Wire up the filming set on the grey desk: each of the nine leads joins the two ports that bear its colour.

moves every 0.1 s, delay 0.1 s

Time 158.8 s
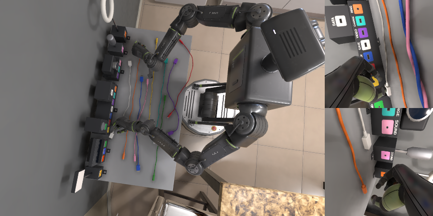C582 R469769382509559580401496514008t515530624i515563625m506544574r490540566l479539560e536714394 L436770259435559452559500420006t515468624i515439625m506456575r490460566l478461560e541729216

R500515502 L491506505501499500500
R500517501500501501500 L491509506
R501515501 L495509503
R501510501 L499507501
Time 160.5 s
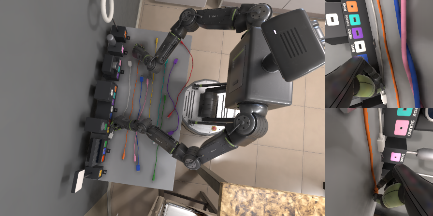C582 R469777383509558581401495515000t514536624i515560627m506544574r490540566l479539560e537718391 L432775261435559452560501420000t515459626i516445627m506457574r490460566l478461560e539732221

R503494501t503511497i503485495l501500497 L506493499t500494498
R502485499t502511497m500500497r500500497 L507489498500497500500t501489496i503515495m500500498r500499498l501500498
R501478498t501508498i501490497m500500497r500500497l501501497 L508486496500493500500i503514496m500500497r500500497
R501481498500500500500t500506498i500494498m500500497r500500497 L509485495499491500500t501490497i502513496m500500497r500500497l501500497
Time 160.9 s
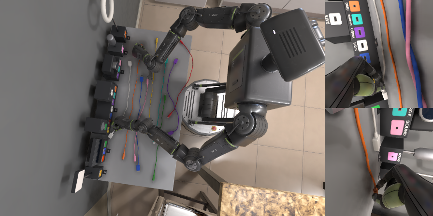C582 R469772382510559580401495515000t515536624i516558626m506544570r490540562l479539556e536716393 L435772259438560449564501423000t516459626i517445627m506456573r490460565l479461558e541732219

R500487499m500500497r500500497 L509486495499491500500t500490497m500500497r500500497
R500493500m500500497r500501498l500501499 L508487496500491500500m500500497r500500497l500500498
L507489496500492500500m500500497l500499498
L505491497500494500500m500500497r500499498
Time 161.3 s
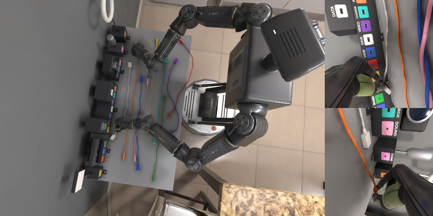C582 R469769382510559580401496515000t514536624i516558626m507544566r490541559l479541554e536714393 L438766257445560442573501432000t515460626i516446626m506456569r490460561l479461555e542733220

L504493498499496500500l500499499
hold
Ll500500499
hold
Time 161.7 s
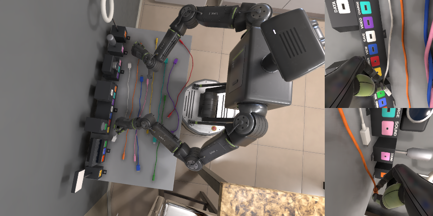C582 R469769382510558581401496515000t514536624i516558626m507544566r490541559l479541554e536714393 L439765256447559439576500435000t515460626i516446626m506456567r490459560l479460554e542733220

hold
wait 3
L501499501
hold
hold
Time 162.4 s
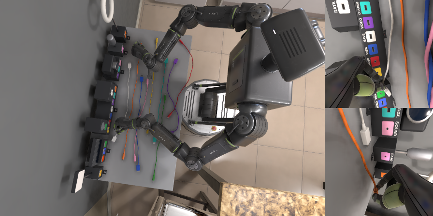C582 R469769382510558581401496515000t514536624i516558626m507544566r490541559l479541554e536714393 L439765256447559439576500435000t515460626i516446626m506456567r490459560l478460554e542733220

hold
R501494501500498500500 L501499498500498500500
R501488502500496500500 L501499495500495500500
R501482503500493500500 L502500491500492500500
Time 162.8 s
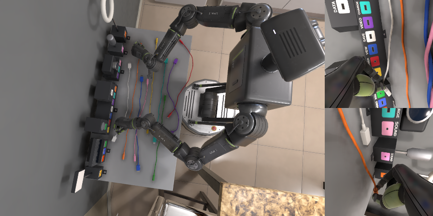C582 R469768382508558581401496513000t514536624i516558626m507544566r490541559l479541554e536713395 L439765255449559438577500436000t515460626i516446626m506456567r490459560l478460554e541733221

R501478505500490500500e502485521 L502500489500491501500
R500478506500487500500e505483525 L501501488500490501500
R500481507500484500500e509484528 L501502488499490500500
R500485508500483500500e512485529 L501506491499493500500
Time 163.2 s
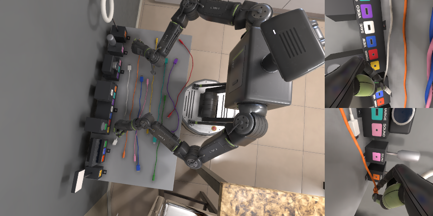C582 R468759383495558581400496497000t514536624i516558626m507544566r490541559l479541554e539707406 L439766250457559432585501448000t515460626i516446626m506456567r490459560l478460554e541734223

R500486509500483500500 L501511494500495500500
R500487508499482500500 L501514497
R500488508499482500500 L501514500
R500490508500482500500 L502512500
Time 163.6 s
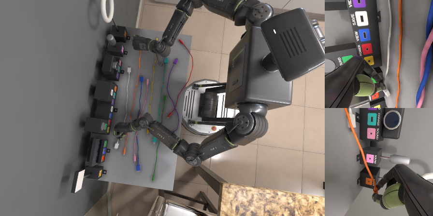C582 R467754387473559576405496470000t514536624i516558626m507544566r490541559l479541554e546701418 L439772247462560429588501453000t515460626i516446626m506456567r490459560l478460554e542736225

R500491508500482500500 L502509500
R500494508500482499500t500507498m500500501r499501500 L501504500
R499496508500482500500
R499497509500482500500 Lt501488496i502512496r500499499
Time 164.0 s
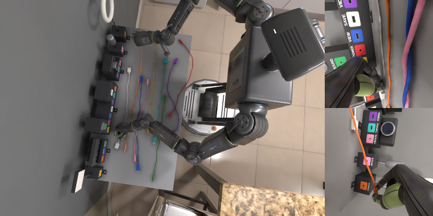C582 R465751390454559567416497446000t514536624i516558626m507544567r490541559l479541554e554696428 L439775248462559429588501453000t515460626i516446626m506456567r490459560l478460554e542737226

R499499508499482500500e517487516 Lt501487496i502513496m500499499l500499499
R499501508499482500500e516488514 Lt501485495i503514495m500499498r499499498
R499502508500482500500e515494511 Lt501484495i503515495m500500497r499499498l500499498
R499504508500483500500 Lt501483495i503517494m500500497r500499498
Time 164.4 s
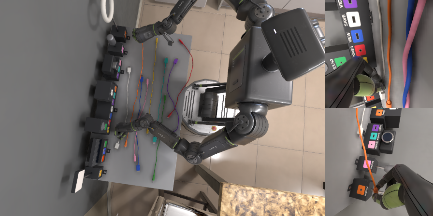C582 R464751393438559552434496425000t514536624i516558626m507544567r490541559l479541554e562692434 L439774248461559429588501453000t516460626i517446626m506455565r490458558l478459553e542737226

R498505508500482500500 L501502500i502518493r500499498
R498507508500482499500 Lm500499499
R498507508500483500500 Ll500500499
R497508508499484500500
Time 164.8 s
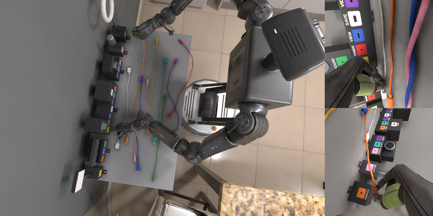C582 R463754396427559534455497411000t514536624i516558626m507544567r490541559l479541554e565691436 L439774247461559429588502453000t518459626i520445627m506455563r490457556l478459551e542737226

R497509508499484499500
R497511506500485500500
R496512505500487500500
R495518504500490500500
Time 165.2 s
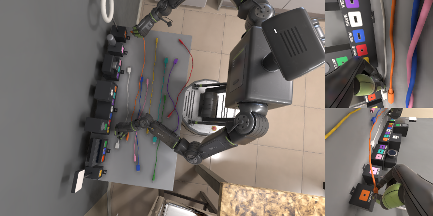C582 R461759399421560517476497403000t514536624i516558626m507544567r490541559l479541554e565693435 L439774248461559429588502453000t518459626i520445627m506455563r490457556l478459551e542737226

R493520502500494500500
R495519500500497500500
R497512499
R499505499
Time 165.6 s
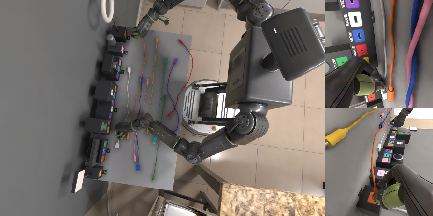C582 R459767400420560510485496401000t514536624i516558626m507544567r490541559l479541554e562700432 L439774248461559429588502453000t518459626i520445627m506455563r490457556l478459551e542737226

hold
hold
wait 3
R500498498
hold
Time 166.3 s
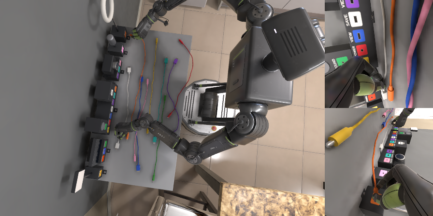C582 R458768400420560510484496401000t514536624i516558626m507544567r490541559l479541554e561700432 L439774248461559429588502453000t518459626i520445627m506455563r490457556l478459551e542737226

hold
R501499499
hold
Rt500508498i501492498
R497499500t500510497i501490497m500500498r500501499l500500499 Lt498490496i499513495m500501502r500501502l501500501
R494499501501499499500i502490497r500501498l500500498 L503503500t497502498i497502498m500502507r500504504l501502506
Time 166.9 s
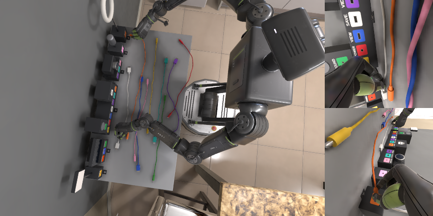C582 R458768400420560510484496401000t514536624i516558626m507544567r490541559l479541554e561700431 L439774248461559429588502453000t518459626i520445627m506455563r490457556l478459551e542737226

R493500501m500500497r500501497 L504499499t498509499i497493499m500500508r500502508l501502505
R493499500501499499500t501510497m500501498l500501498 L505491498t499510499i498492499m500499507r500501507l500502506
R495499501m500501498 L508480498t499510499i498491499m500500505
R497498501 L511472496500499500500t500504500i499496500r500500502
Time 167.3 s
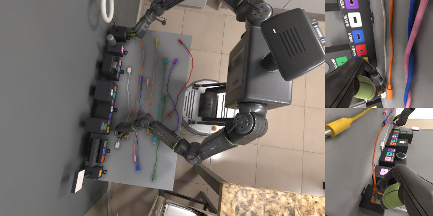C582 R455768400421561510486498401000t513537624i516558626m507545564r490542557l478542551e558699429 L441772248462559429588501453005t515467625i516439625m506455572r490460564l478461558e543736224

R499499500 L514466491500496500500t500501500i499499500r500500501l501500501
L516465484500492501500r500500501e501491485
L518466476500488501500i500501500
L520469469500485501500
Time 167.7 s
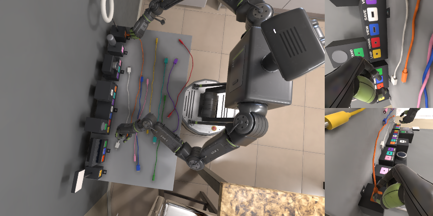C582 R454768401421561510486498401000t513537624i516558626m507545563r490543556l478542551e557699429 L447758242467559427592502460009t515470624i515437625m506456574r490460566l479461559e544733217

L521477465500483501500
L521487464499482501500
L521499465499482501500
L520509466499483501500
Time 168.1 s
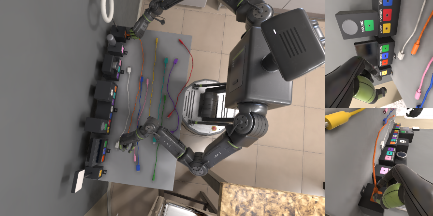C582 R454768401421561510486498401000t513537624i516558626m507545563r490543556l478542551e557699429 L456751227485559421599503484008t515470624i515437625m506456574r490460566l479461559e547732213

L515519475499487501500
L509523485499492501500
L505520494
L503514499500499500500
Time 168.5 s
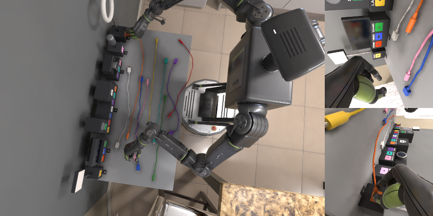C582 R454768400421561510486498401000t514537624i516558626m507545563r490543556l478542551e557699429 L462759217498559419600505501008t515470624i515437625m506456574r490460566l479461559e551734213

L501506500
hold
hold
hold
hold
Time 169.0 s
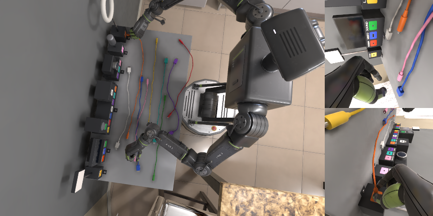C582 R454768400421561510486498401000t514537624i516558626m507545563r490543556l478542551e557699429 L462762217498559419600505501008t515470624i515437625m506456574r490460566l479461559e551735213

hold
L501499499
Rt502510497r500501499
L501499499
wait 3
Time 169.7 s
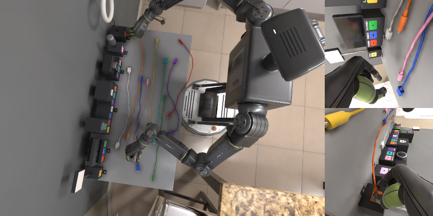C582 R454768400421561510486498401000t514537624i516558626m507545563r490543556l478542551e557699429 L462762217498559419600505501008t515470624i515437625m506456574r490460566l479461559e551735213

R498498501500499500500t502511496i501488496
R495497502501498500500t502512496
R494497502502499501500
R494497502502500501500t501514495i503485494
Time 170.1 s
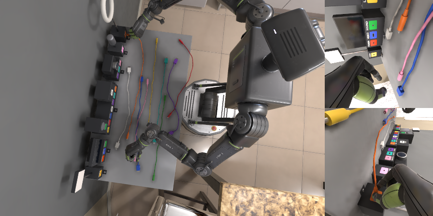C582 R453768401421561509488499401000t516537624i516558626m507545563r490543556l478542551e556699428 L462762217498559419600505501008t515470624i515437625m506456574r490460566l479461559e551735213

R493498502t500516494i503482493
R493498503501500501500t500519493i503480492
R493498503502500501500t501521492i504478491
R493498503t501523490i505476489
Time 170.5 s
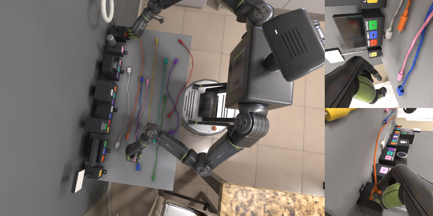C582 R452768401421560509489501401000t516538624i516558626m507545563r490543556l478542551e555699427 L462762217498559419600505501008t515470624i515437625m506456574r490460566l479461559e551735213

R493497503501500501500t501524490i505475489
R493497504t500523490
R492498504
R491498503501501501500
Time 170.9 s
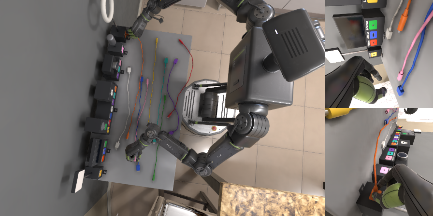C582 R452768401421560509490501401000t517538624i516558626m507545563r490543556l478542551e554699427 L462762217498559419600505501008t515470624i515437625m506456574r490460566l479461559e551735213

hold
R492498503499502501500t501522490i505474488
R495500502498502501500
R498500502498502500500
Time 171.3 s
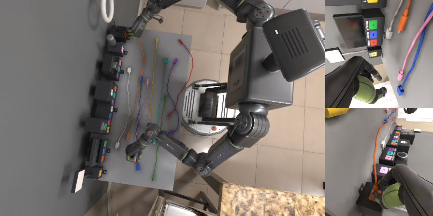C582 R452768401421561509489500401000t518538623i516558626m507545563r490543556l478542551e554699427 L462762217498559419600505501008t515470624i515437625m506456574r490460566l479461559e551735213

R499500502498502500500
hold
hold
hold
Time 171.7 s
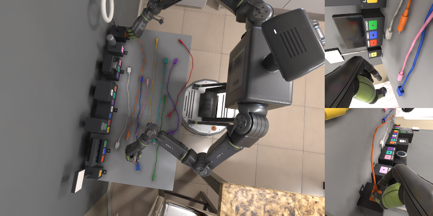C582 R452768400421561509487498401000t517538623i516558626m507545563r490543556l478542551e555700427 L462762217498559419600505501008t515470624i515437625m506456574r490460566l479461559e551735213

R498499503500496500500t501521491i505475489
R499499504500493498500t500520492i504476490
R499499504499491498500
R500498504499492498500i504477490
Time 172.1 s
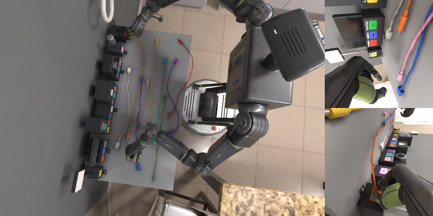C582 R452768401422563501496497400000t517538623i517558626m507545563r490543556l478542551e553699426 L462762217498559419600505501008t515470624i515437625m506456574r490460566l479461559e551735213

R500498502500495499500t500519493i503477490
R500499500500498499500t501519493
R500499500i502478491
hold
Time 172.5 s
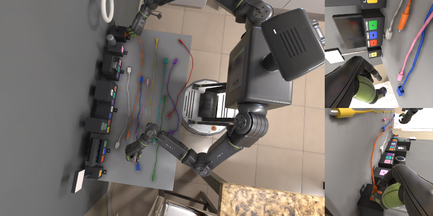C582 R452768402423564497501496400000t517538624i518558626m507545563r490543556l478542551e551699424 L462762217498559419600505501008t515470624i515437625m506456574r490460566l479461559e551735213

hold
R500499498499503497500
R500498497499506494500
Rt502519492
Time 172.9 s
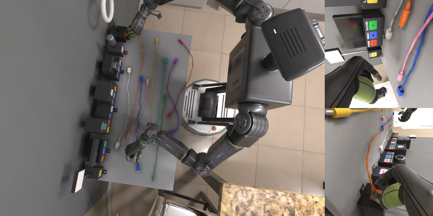C582 R452768402426567500496495400000t517537624i522557626m507545563r490543556l478542551e551698425 L462762217498559419600505501008t515470624i515437625m506456574r490460566l479461559e551735213

R501499497500501498500
Rt503519492i497478490
hold
Rt504520493
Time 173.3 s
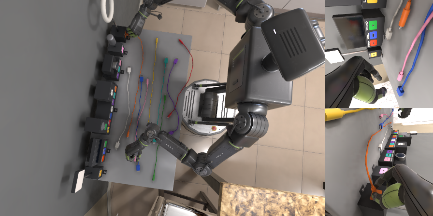C582 R452768401427568501494495400000t517537624i522557626m507545563r490543556l478542551e551697425 L462762217498559419600505501008t515470624i515437625m506456574r490460566l479461559e551735213

hold
R500499499500500499500t505524490i499475488
R497498499500504497500t505528487i500471485
R494496499501507495500t506529486
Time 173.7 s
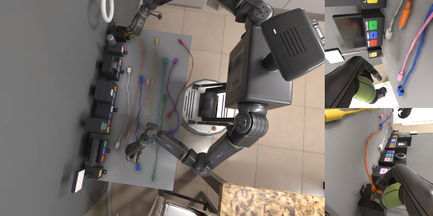C582 R452768401428570502493495400000t519538624i517557626m507545563r490543556l478542551e550696425 L462762217498559419600505501008t515470624i515437625m506456574r490460566l479461559e551735213

R493496502502506496500i505472486
R493497505502502499500t503528487
R493498507
R492499508502501501500t499526488
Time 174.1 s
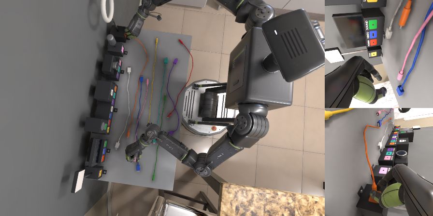C582 R451767400431572505490497401000t524540623i516558626m507545563r490543556l478542551e548694423 L462762217498559419600505501008t515470624i515437625m506456574r490460566l479461559e551735213

R492499508502501501500
R492499509t496524488i506470485
hold
R493500508500503501500
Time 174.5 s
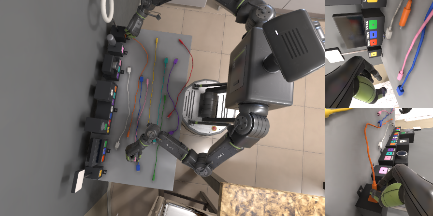C582 R450767400431573505491498400000t525541623i516558626m507545563r490543556l478542551e547694422 L462762217498559419600505501008t515470624i515437625m506456574r490460566l479461559e551735213

R496501506498504501500
R500501504498504500500
R500501504499503500500
hold
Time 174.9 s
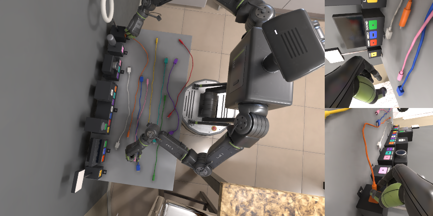C582 R450767400432573505488496401000t524540623i516558626m507545563r490543556l478542551e548694423 L462762217498559419600505501008t515470624i515437625m506456574r490460566l479461559e551735213

hold
hold
R499500505500500502500t496521491i505475488
R499501505501499504500t495517493i504478491
R500501505501499505500t495515494i503481492
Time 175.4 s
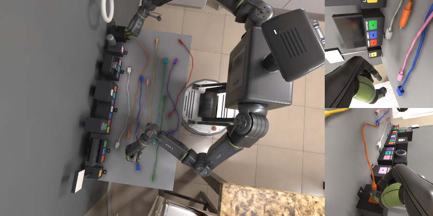C582 R451767400431572504489495401000t523540623i516558626m507545563r490543556l478542551e549695424 L462762217498559419600505501008t515470624i515437625m506456574r490460566l479461559e551735213

R500501505501499505500t495514495i503483493
R500501505502499504500t496512495i503484494
R500500505502499504500t496512496i502485495
Rt497511496
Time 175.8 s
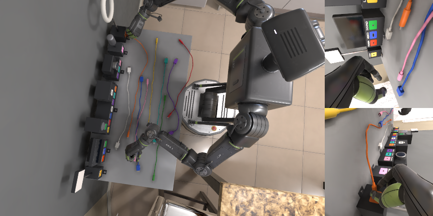C582 R451768400426568504492497400000t522539624i516558626m507545563r490543556l478542551e551697425 L462762217498559419600505501008t515470624i515437625m506456574r490460566l479461559e551735213

Ri502486495
hold
Rt498511496i502487495
R499499503500500501500t499513495i503485495
R499499504500497502500t499517493i503482493
